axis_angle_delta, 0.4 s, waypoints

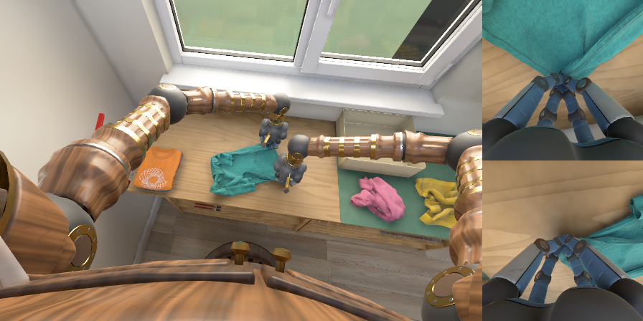R 510 -125 862, 0 1 -100, 79 61 1, 1, tips 0 -8 181, 11 -1 183, 0 12 181, -11 -1 181. L 687 -46 865, 0 0 -100, -42 91 0, 0, tips 0 10 181, 10 2 181, 2 -8 183, -9 0 183. Base. Camera 101 9 1765, 46 7 -88, 15 -99 0

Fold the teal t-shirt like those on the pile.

right position: 0.0 0.0 -0.1; rotation: -0.59 0.00 0.80 0.6; gripper: 0.0; thumb: 0.0 3.0 -2.2; index: -4.7 0.1 -3.5; middle: 0.0 -4.2 -3.2; ring: 4.2 0.1 -3.2
left position: 0.0 0.1 0.3; thumb: 0.0 -3.2 -2.3; index: -4.2 -0.1 -3.2; middle: -0.1 4.7 -3.5; ring: 4.8 0.0 -3.6
base: 0.0 0.0 0.0
